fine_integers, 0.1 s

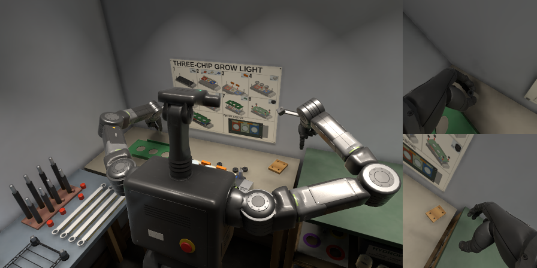R 539 -293 233, 0 0 -100, 100 -3 0, 66, tips 15 6 124, 24 87 126, 6 87 126, -10 40 66, -21 39 60. L 680 500 69, 18 -10 -98, -52 -86 0, 11, tips 14 -32 125, 25 -58 126, 6 -59 125, -10 -40 62, -21 -39 56. Base. Camera -460 -323 896, 76 37 -54, 39 -92 -7
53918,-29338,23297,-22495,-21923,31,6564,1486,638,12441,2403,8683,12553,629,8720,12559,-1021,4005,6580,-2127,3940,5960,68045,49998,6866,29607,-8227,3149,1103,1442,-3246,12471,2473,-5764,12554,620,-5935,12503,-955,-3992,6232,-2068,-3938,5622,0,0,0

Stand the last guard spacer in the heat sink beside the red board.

53895,-29366,23329,-22484,-21914,19,6578,1473,648,12442,2401,8700,12553,627,8737,12562,-1031,4026,6535,-2092,3945,5964,64900,45168,8512,29571,-8196,3078,0,1593,-4400,12118,2301,-5124,12353,617,-5440,12304,-956,-3995,5958,-2049,-3985,5463,10,-4,2
